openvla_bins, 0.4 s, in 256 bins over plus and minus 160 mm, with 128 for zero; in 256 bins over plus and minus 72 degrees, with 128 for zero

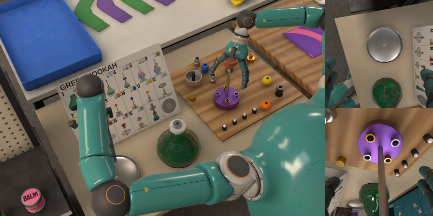R 256 -116 1513, -22 88 42, 84 39 -39, 124, tips 0 -71 146, 12 70 147, -12 70 147. L -177 98 1185, 5 64 77, -31 -72 62, 126, tips 0 75 145, 12 -74 147, -12 -74 147. Base. Camera 1231, -5 -64 -76

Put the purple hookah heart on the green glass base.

131 158 156 124 124 127 251 128 128 128 128 128 128 128 128 128 128 128 128 128 128 128 255 128 128 128 128 128 128 128 128 128 128 128 128
